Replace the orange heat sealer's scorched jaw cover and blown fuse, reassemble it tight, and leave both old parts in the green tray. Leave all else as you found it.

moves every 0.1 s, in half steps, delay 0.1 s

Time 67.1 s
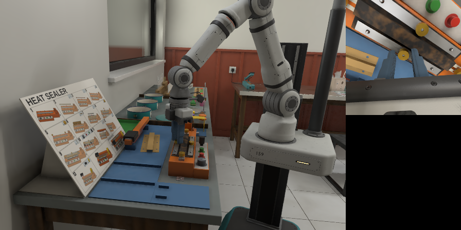C517 R509590463500600500533500406027e573467486

R500500500500616500500
R500500500501616498500
R500500500501616498500
R500500500500616500500
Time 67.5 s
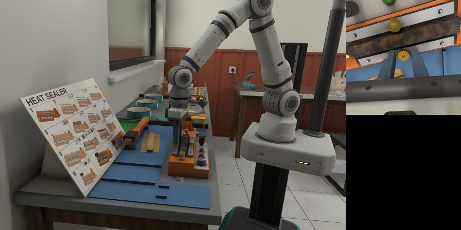C517 R509590463500600500452500412027e573468486

R500500500500614500500
R500498500500614500500
R500498500500616500500
R500500500500608500473
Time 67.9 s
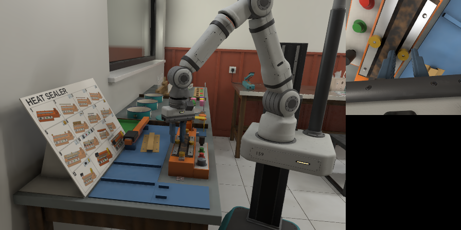C517 R509590463500600500403501476027e573467486

R500500500500568500500
R500500500500518500500
R502500501499458502500
R500500500499412502500
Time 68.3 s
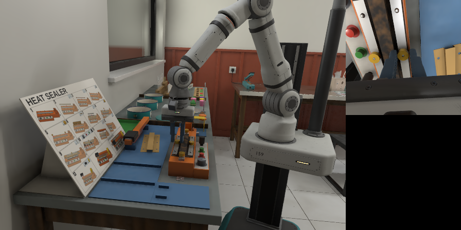C517 R509590463500600500401500511019e573467486

R500500500500390500500
R500500500500386500500
R500500500500384500500
R500500500500384500500
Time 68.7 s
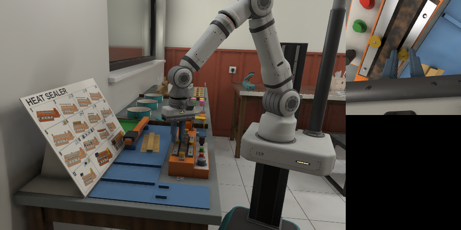C517 R509590463500600500421500438018e573467486

R500500500500384500500
R500500500500384500500
R500500500500384500500
R500500500499384502500
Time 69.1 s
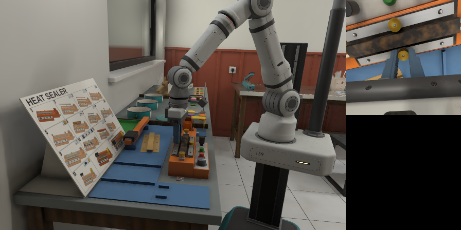C517 R509590463501600500493500400018e573468486

R500500500499386502500
R500500500500386500500
R500500500502384501500
R500500500500384500500
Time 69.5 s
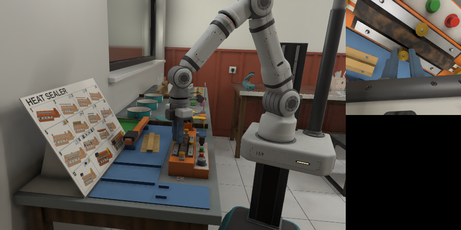C517 R509590463501600500569499427018e573467486

R500500500500384500500
R500500500500384500500
R500500500499384502500
R500500500499384502500
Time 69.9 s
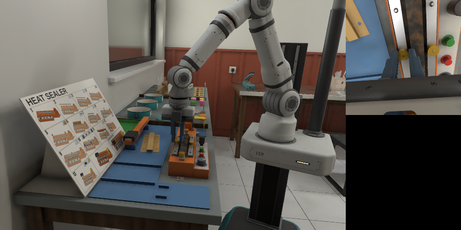C517 R509590463501600500600499503018e573467486

R500500500500384500500
R499500502502384501500
R499500502499384502500
R500500500499384502500
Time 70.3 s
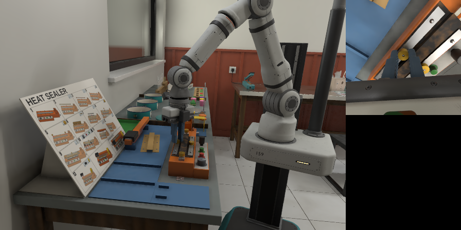C517 R509590463500600500565500576018e573467486

R500500500500384500500
R500500500500392500500
R500500500500432500500
R500500500499474502500
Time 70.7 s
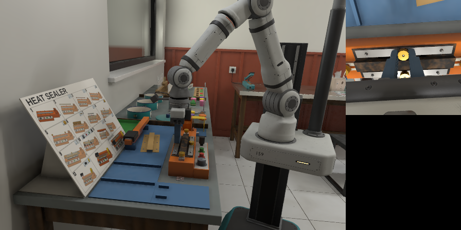C517 R509590463501600500493500600018e573467486

hold
R500500500500500500500
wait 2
R500500500500500500510
R500500500500508500500
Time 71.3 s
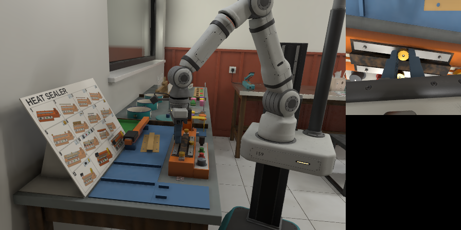C517 R509590463500600500488500599018e573467486

R500500500500546500500
R500500500500588500500
R500500500500610500500
R500500500500614500500
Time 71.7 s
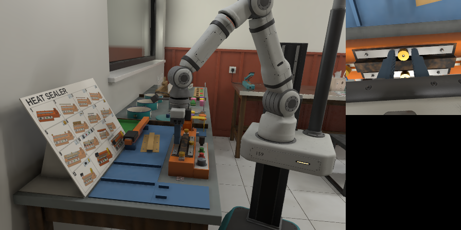C517 R509590463500600500530500596028e573467486

R500500500500616500500
R500500500501616498500
R500500500501616498500
R500500500500616500500
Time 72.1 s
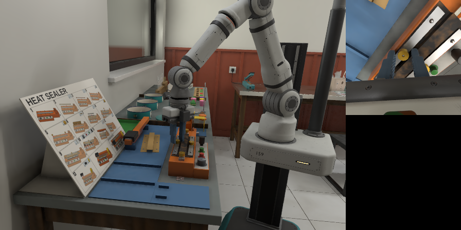C517 R509590463500600500591500542028e573468486

R500500500500616500500
R500498500500616500500
R500500500500616500500
R502500501500614500500
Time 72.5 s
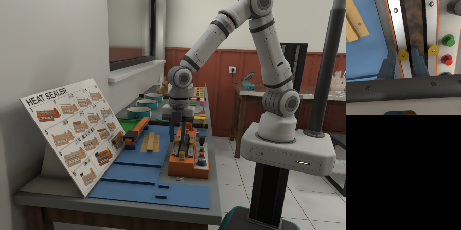C517 R509590463500600500592500461028e573467486

R502500501498614499500
R499500502498616499500
R499500502500616500500
R500498500500616500500
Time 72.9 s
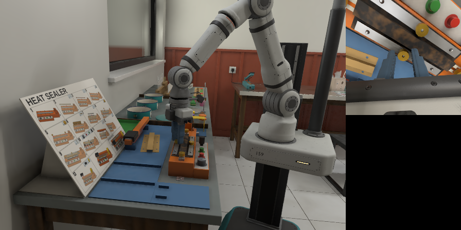C517 R509590463500600500533500406028e573467486

R501498498500616500500
R500500500500616500500
R500500500500616500500
R500500500498616499500
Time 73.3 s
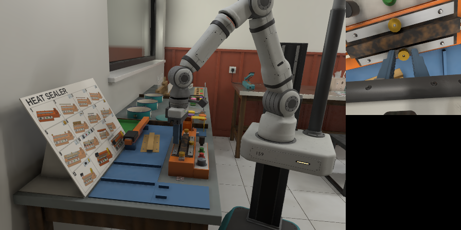C517 R509590463500600500452500412028e573467486

R500500500498614499500
R500500500500614500500
R500500500500616500500
R500498500500608500472
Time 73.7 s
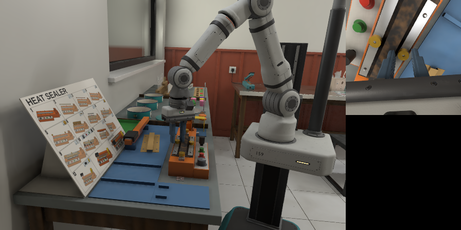C517 R509590463500600500403500476028e573467486

R500500500500570500500
R500500500500518500500
R500500500500458500500
R500498500500412500500
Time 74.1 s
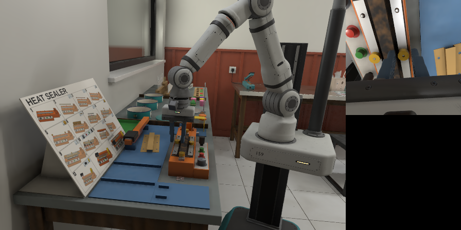C517 R509590463500600500401500511028e573467486

R500500500500390500500
R500500500500386500500
R500500500500384500500
R500500500500384500500
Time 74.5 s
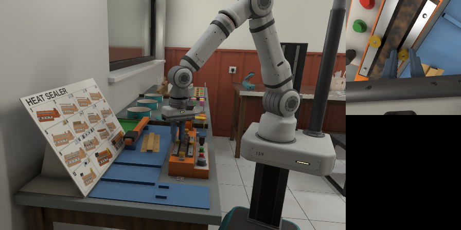C517 R509590463500600500421500438019e573467486

R500500500500384500500
R500500500500384500500
R500500500500384500500
R500500500500384500500
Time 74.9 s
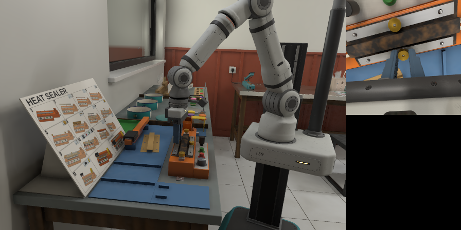C517 R509590463500600500493500400018e573467486

R500500500499384502500
R500500500499384502500
R500500500500386500500
R500500500502386501500
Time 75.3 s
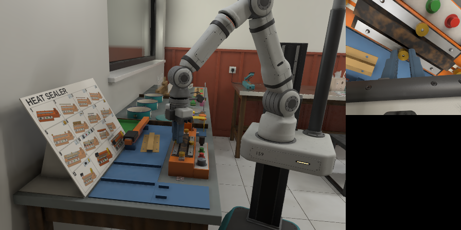C517 R509590463500600499569499428018e573467486

R500500500502384501500
R500500500500384500500
R500500500500384500500
R500500500499384502500
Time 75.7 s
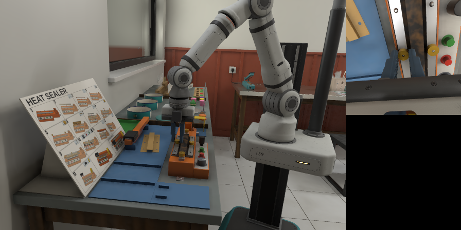C517 R509590463501600500600499502018e573467486

R500502500499384502500
R500502500500384500500
R500502500500384500500
R500502500500384500500
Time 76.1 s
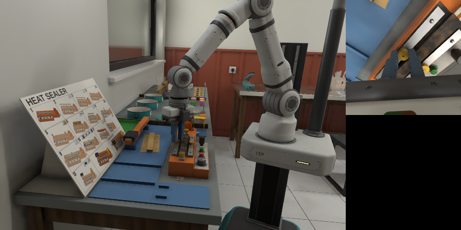C517 R509590463501600500565500576018e573467486

R500502500499384502500
R500502500499392502500
R500502500500432500500
R500502500500474500500
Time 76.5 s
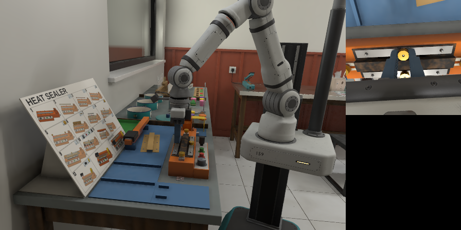C517 R509590463500600500493500600018e573467486

hold
hold
R500502500500500500510
R500502500500510500509
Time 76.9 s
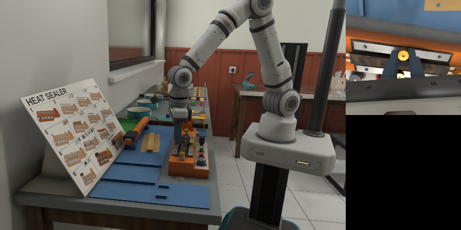C517 R509590463500600500488500599018e573467486

R500502500500548500500
R500500500500588500500
R500498500500610500500
R500498500500616500500
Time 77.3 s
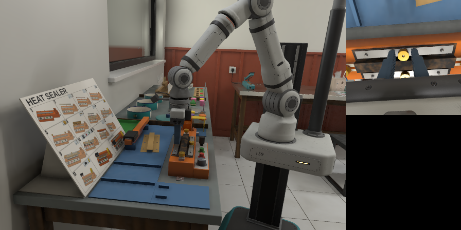C517 R509590463500600500529500596027e573467486

R500498500500616500500
R500500500500616500500
R500500500498616499500
R500500500498616499500
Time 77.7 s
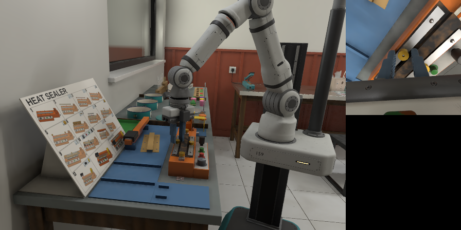C517 R509590463500600500591500542027e573467486

R499500502500614500500
R499500502501614498500
R500500500501616498500
R500500500500616500500
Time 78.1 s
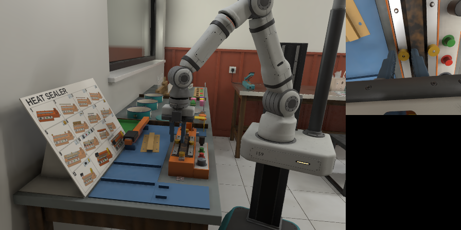C517 R509590463500600500592500461027e573468486

R502500501500616500500
R502500501500616500500
R500500500500616500500
R501500498498616499500
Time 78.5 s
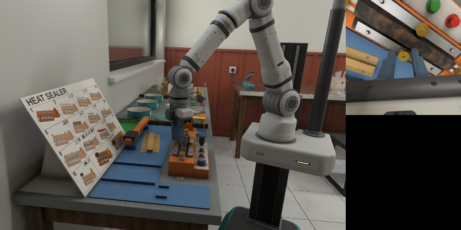C517 R509590463500600500533500406027e573467486

R500498500498616499500
R499498502500616500500
R500500500500614500500
R501500498500614500500
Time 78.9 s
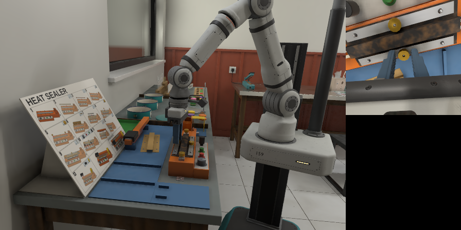C517 R509590463500600500452500412027e573467486

R500500500500616500500
R500500500500616500500
R500500500498616499500
R500500500498608499473
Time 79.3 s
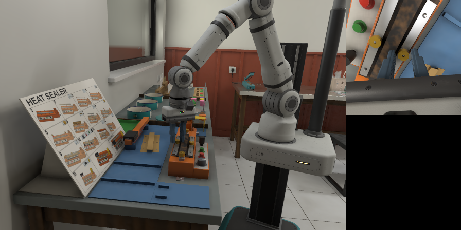C517 R509590463500600500403500476027e573467486

R500500500500568500500
R500500500500518500500
R500500500500458500500
R500498500500412500500
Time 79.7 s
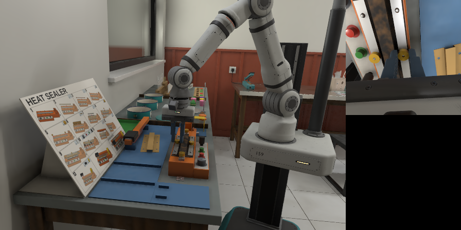C517 R509590463500600500401500512018e573467486

R500498500500390500500
R500500500500386500500
R500500500500384500500
R500500500499384502500
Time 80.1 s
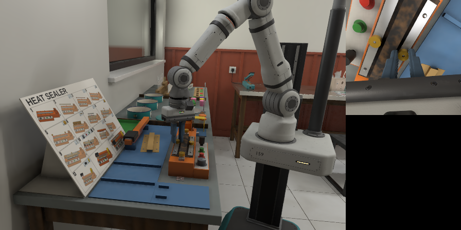C517 R509590463501600500421500439018e573468486

R500500500499384502500
R500500500502384501500
R500500500502384501500
R500500500500384500500
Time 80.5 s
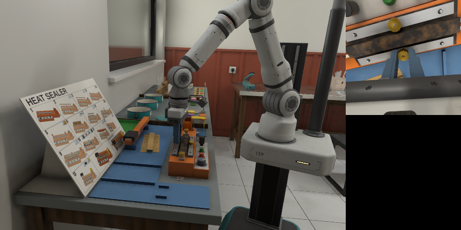C517 R509590463500600500493500400018e573467486

R500500500500384500500
R500500500500384500500
R500500500500384500500
R500500500499384502500
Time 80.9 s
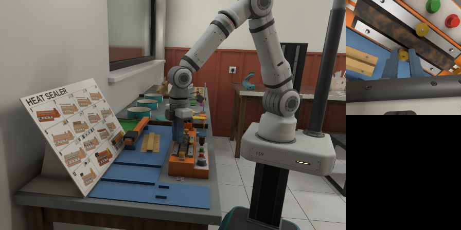C517 R509590463501600500569500428018e573468486

R500500500499384502500
R500500500500386500500
R500500500500386500500
R500500500500384500500
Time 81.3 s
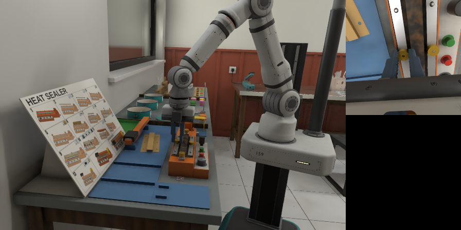C517 R509590463500600500600500502018e573467486

R500500500500384500500
R500500500499384502500
R500500500499384502500
R500500500500384500500
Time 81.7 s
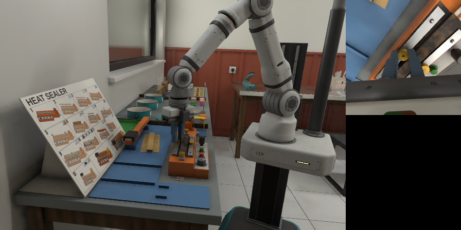C517 R509590463500600500565500576018e573467486

R500500500500384500500
R500500500499392502500
R500498500499430502500
R499494502
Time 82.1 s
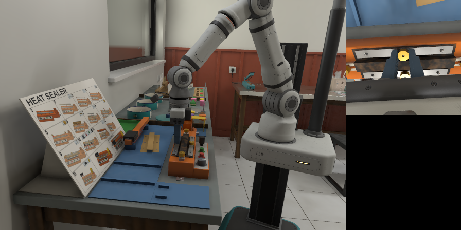C517 R509590463500600500493500600018e573467486

hold
hold
hold
R501480498500502500500
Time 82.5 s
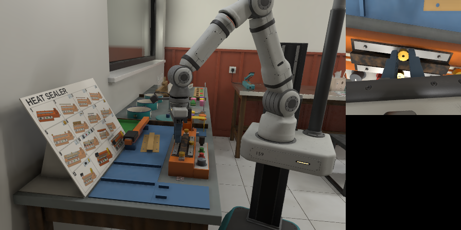C517 R509589463500600500488500599018e573467486

R501462494500510500500
R502466480500532500500
R500486463500554500500
R501498445501578498500
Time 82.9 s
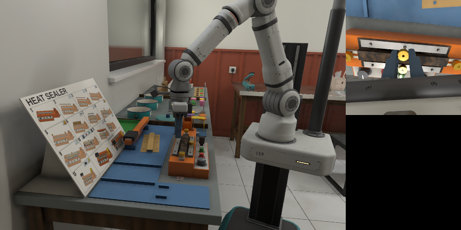C517 R509583460500600500504500600018e576466486

R503500437501594498500
R504500433500600500500
R504502433498600499500
R504500433498602499500
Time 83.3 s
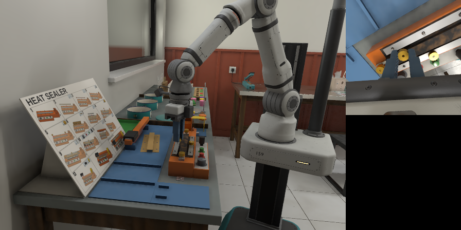C517 R509583447500600500564500577018e575468479

R503500435500602500500
R504502433500602500500
R504504433500602500500
R504514433498604499500
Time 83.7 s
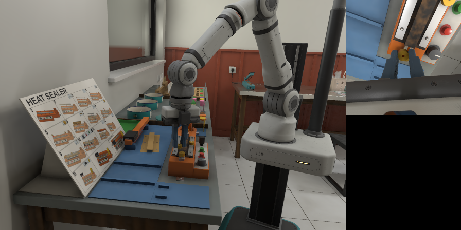C517 R510584433500600500599500514018e573471473

R503526435498604499500
R503540435500602500500
R504548433500600500500
R504550436500598500500
